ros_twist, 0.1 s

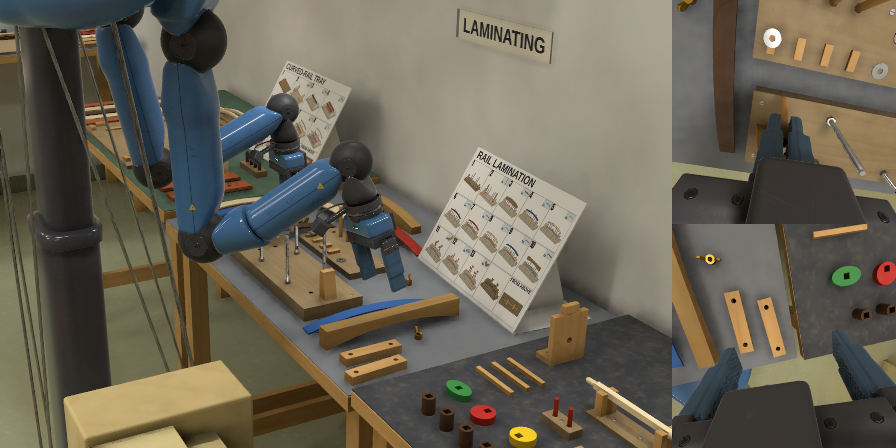R 338 -433 197, 21 -17 -96, -2 -98 17, 94. L 455 174 134, 7 -1 -100, 0 -100 1, 8. Base. Camera -542 -1822 935, 46 81 -36, 87 -49 1

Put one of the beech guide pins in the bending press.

right_twist: {linear: {x: 0.000, y: 0.000, z: 0.000}, angular: {x: 0.00, y: 0.00, z: 0.00}}
right_gripper: {position: 0.094}
left_twist: {linear: {x: -0.188, y: -0.036, z: -0.003}, angular: {x: -0.01, y: -0.06, z: 0.00}}
left_gripper: {position: 0.000}
cmd_vel: {linear: {x: 0.000, y: 0.000}, angular: {z: 0.00}}
